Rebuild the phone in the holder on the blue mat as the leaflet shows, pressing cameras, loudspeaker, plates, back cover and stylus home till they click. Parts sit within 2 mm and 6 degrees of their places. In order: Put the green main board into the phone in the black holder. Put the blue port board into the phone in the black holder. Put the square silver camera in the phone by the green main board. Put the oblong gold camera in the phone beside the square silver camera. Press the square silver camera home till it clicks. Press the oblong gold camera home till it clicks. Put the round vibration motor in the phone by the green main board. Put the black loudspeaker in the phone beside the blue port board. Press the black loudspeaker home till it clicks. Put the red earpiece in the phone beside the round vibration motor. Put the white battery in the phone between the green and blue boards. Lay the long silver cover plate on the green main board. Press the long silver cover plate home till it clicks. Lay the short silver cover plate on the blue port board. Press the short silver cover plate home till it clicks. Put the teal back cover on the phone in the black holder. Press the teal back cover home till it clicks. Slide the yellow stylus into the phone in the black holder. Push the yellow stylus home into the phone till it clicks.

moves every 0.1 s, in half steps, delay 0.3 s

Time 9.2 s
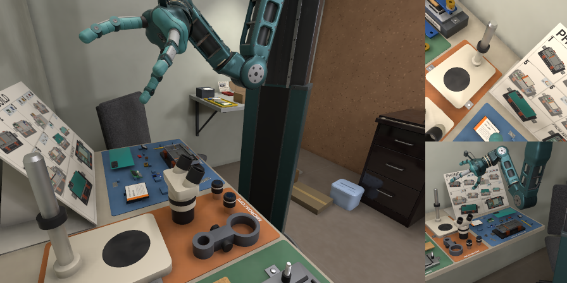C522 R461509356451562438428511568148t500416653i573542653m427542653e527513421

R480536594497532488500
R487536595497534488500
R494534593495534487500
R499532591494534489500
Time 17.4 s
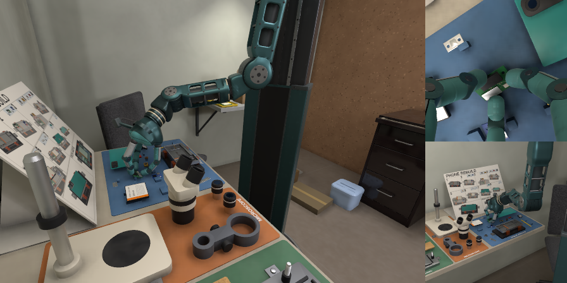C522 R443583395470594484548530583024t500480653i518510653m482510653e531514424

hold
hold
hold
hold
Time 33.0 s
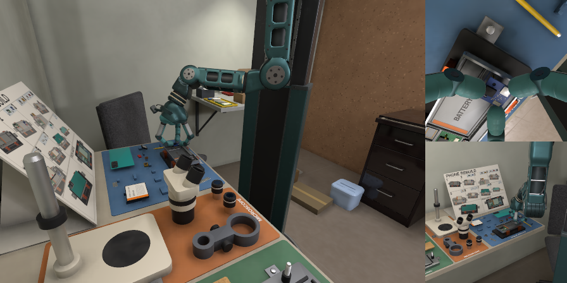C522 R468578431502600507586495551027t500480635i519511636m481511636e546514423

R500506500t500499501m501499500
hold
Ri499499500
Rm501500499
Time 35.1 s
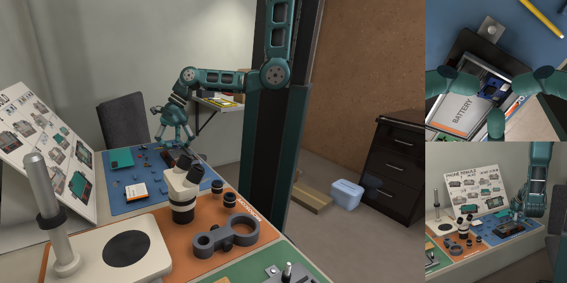C522 R468578431502600507585495553035t500474636i522513637m478513636e546514423

hold
R500500500
hold
R498498499499498502500t500497500i503502500m497502500
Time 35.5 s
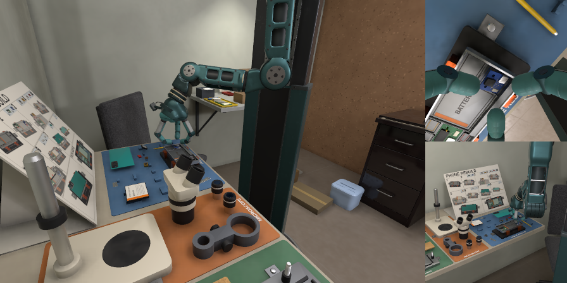C522 R468575431502600507585495553035t500474636i522513637m478513636e546514423

R495492498500492504500t500492502i508505503m492504503
R489486495500486509500t500489508i513507511m488507511
R480482491500478515500t500485515i514508515m485508516
R476480489501472518500t500484513i515509512m485509513
R474484489500470520500
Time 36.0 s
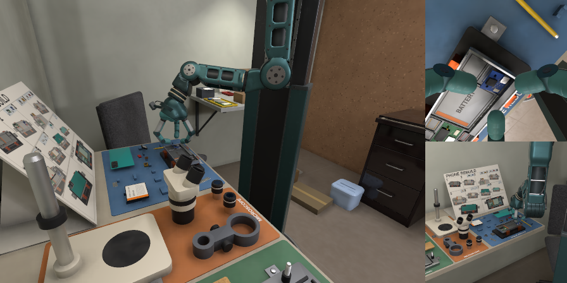C522 R466574430498600507582497557050t500467639i529517640m471517640e547514423

R474490489498470519500
R480496491500476515500m499501500
R484498493500482511500t500498500
R489500495499488508500
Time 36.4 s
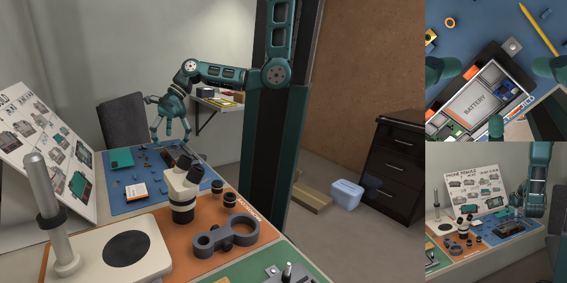C522 R461570428485599506570507572081t500452653i543525652m457525653e547514423

R493500497499492506500
hold
hold
R500508500
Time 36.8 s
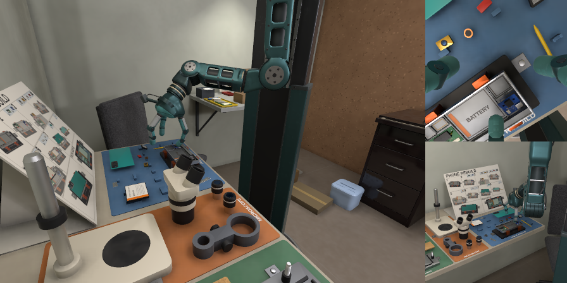C522 R458570427476597503559512580084t500450652i544525652m457525653e546514423

R500514500501500498500
R500514500
R500510500
R499506502
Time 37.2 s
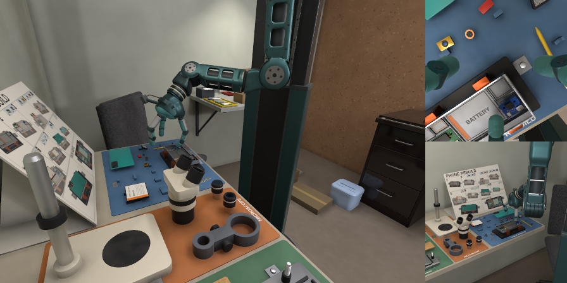C522 R458571427476597503559512580084t500450652i544525652m457525653e546514423

R498502504
R500500504
R500500504
hold
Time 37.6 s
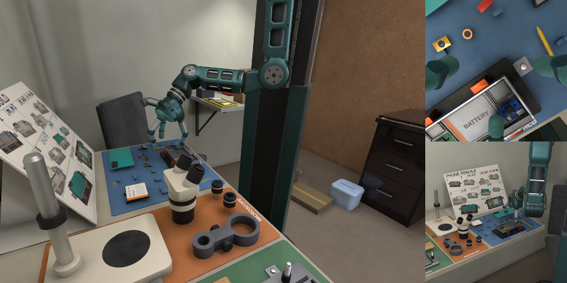C522 R458573427476597503559512580084t500450652i544525652m457525653e545514423

R499500502
R499500502
hold
R500496500
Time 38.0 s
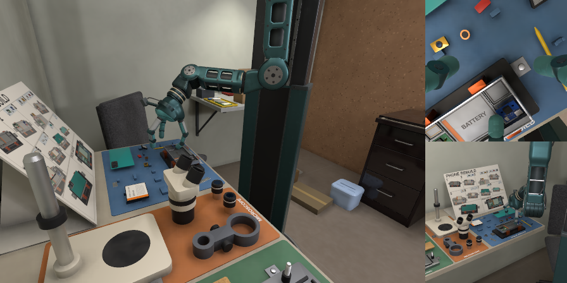C522 R458573427476597503559512580084t500450652i544525652m457525652e545514423

R501492498
R502484496
R502480496
R501484498
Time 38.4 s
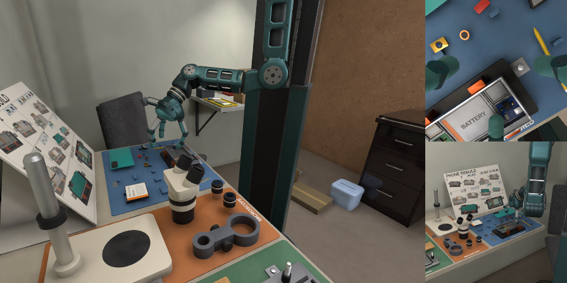C522 R458572428476597503559512580084t500450652i544525652m457525652e545514423

hold
hold
hold
R505496489501492498500t500506500i495497500m505497500
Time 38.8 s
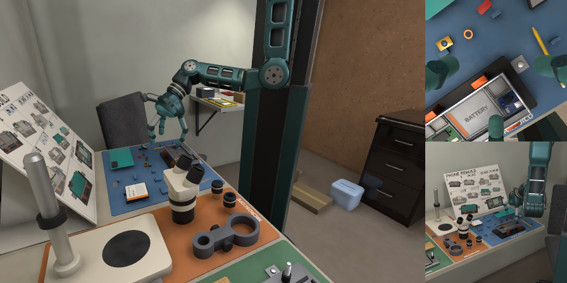C522 R458569427476597503559512580084t500450652i544525652m457525652e546514423

R512490477502484496500t500511493i490494493m510494493
R519490462502476495500t500512490i490494491m510494491
R525494454502470495500t500511487i490494487m510494487
R529498449503466493500t500512489i490494489m510494489
R530500448501464492500t500509494i490494493m510494493
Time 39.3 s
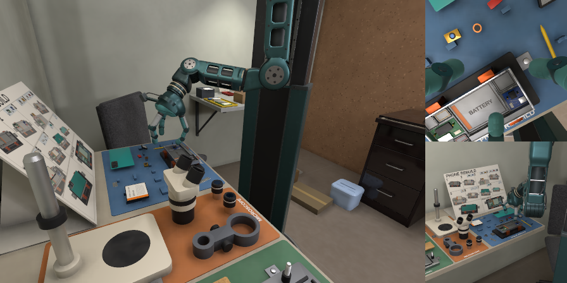C522 R460568423478598502550509586063t500460647i535520647m466520647e546514423

R527500449501464492500i491495497m509495497
R527500449501464492500
R528504447503466493500t500502500i495497500m505497500
R528510447503466493500t500505500i496498500m504498500
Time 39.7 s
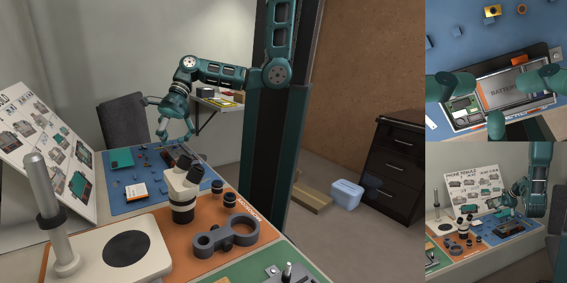C522 R466568413483599499530506595040t500472637i525514637m476514637e547514424

R529520449501466492500t500507500
R527530449501466492500t500507496i493496495m507496495
R527538449501466492500t500501500i499500500m501500500
R526542450503464493500t500502499i496498498m504498498
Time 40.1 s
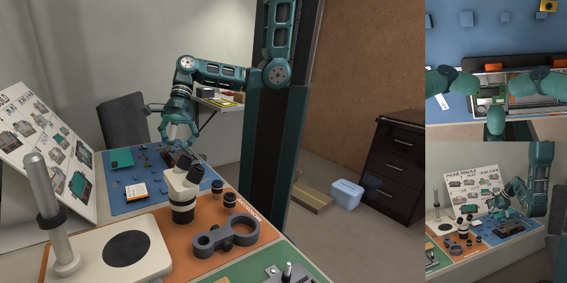C522 R472569402488599499504502600029t500475637i519511637m482511637e546514425

R528544451503464493500t500507497i491495495m509495495
R526542450501466492500t500501500i502501501m498501501
R523536458501472492500
R517528466501478494500t500496503
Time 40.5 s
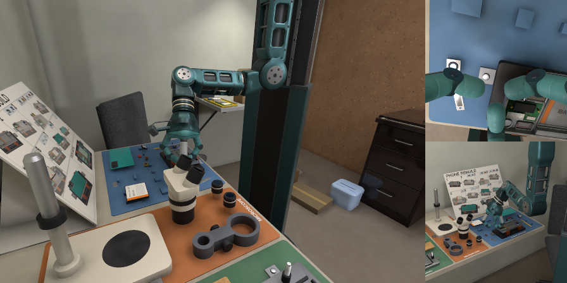C522 R478578391494600499478500598020t500480636i515509635m485508635e542514425

R512520477502484496500
R508512486501490498500
R505506493
hold
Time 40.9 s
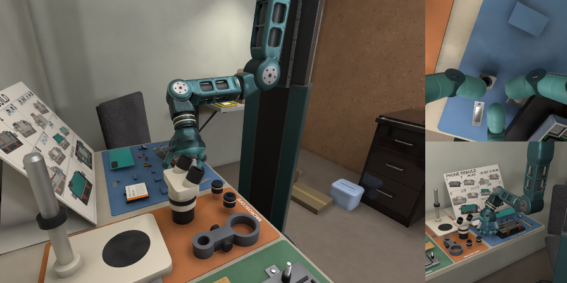C522 R483585382499600500460500592022t500480636i517510636m484509636e536514424

hold
hold
R497504501498500499500
R497508501498498499500
R497508501
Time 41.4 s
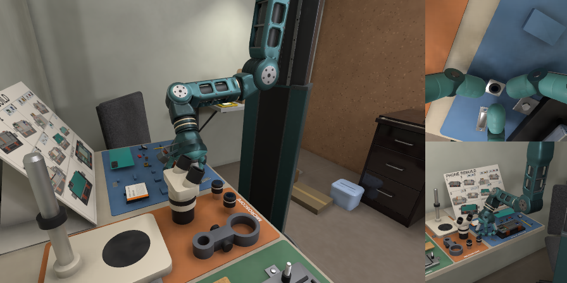C522 R484586381500600500457500590024t500480637i517510636m483510636e535514423

R497506501
R500504500
R500504500
hold
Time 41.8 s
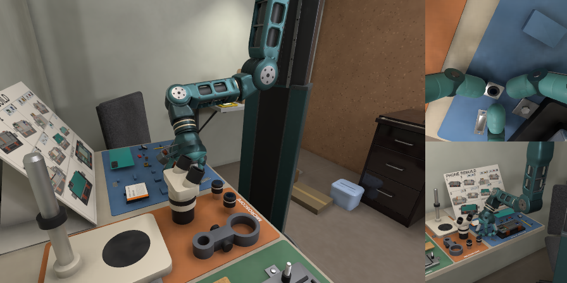C522 R483587381500600499456501590024t500480637i517510636m483510636e534514423

hold
hold
Rt500506499i496498500m504498500
Rt500506499
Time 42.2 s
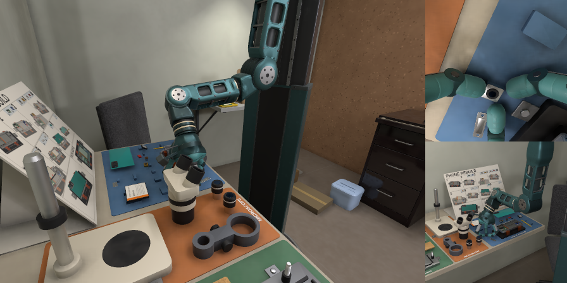C522 R483588381500600500456501590024t500480637i517510636m483510636e534514423

Rt500506500i496498500m504498500
Rt500499500i496498500m500500501
Ri496498500
Rt500501499i498499499m502499499
Rt500503499i497499498m504498498
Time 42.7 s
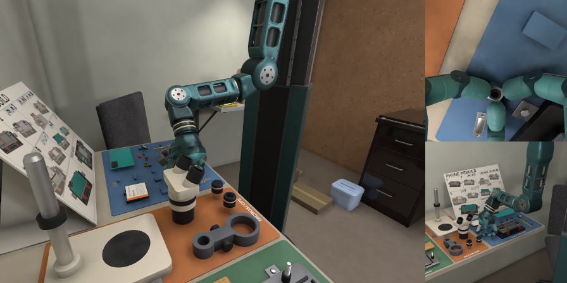C522 R483588381500600499456501590016t500485637i514508637m485508637e534514423

Rt500503499i497498497m505497497
hold
hold
hold
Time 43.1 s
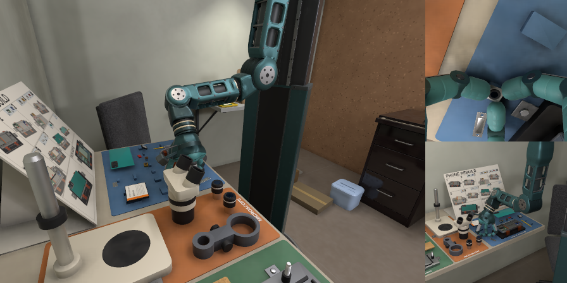C522 R483588381500600500456501590016t500485636i513508637m485509637e534514423

hold
R500498500
R499492502
R498484505
R494474515
R486458531500502500500
